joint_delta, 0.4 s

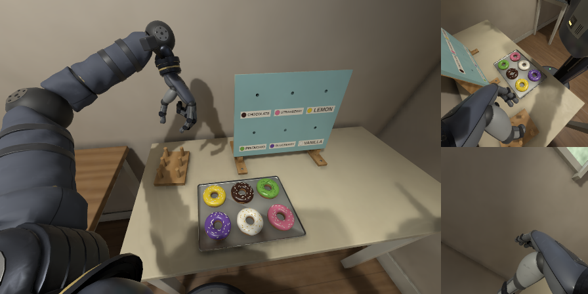R joints 50 68 -4 137 19 -102 138, 473 -429 471, 100 2 -1, 2 -100 -3, 96, tips 15 -12 123, 21 106 124, 4 106 125, -13 107 122, -28 104 102. L joints 105 60 -84 87 122 -109 -26, 434 325 266, -47 25 -85, -24 89 39, 46, tips 15 -16 124, 24 -77 126, 6 -77 125, -10 -40 67, -21 -39 60. Torso joints 594. Head 24 42. Camera 127 34 533, 68 30 -67, 41 -91 0

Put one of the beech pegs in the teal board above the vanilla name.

L463653532660428614368501t500501500i500500500m500500500r500499500l500500500 E499500
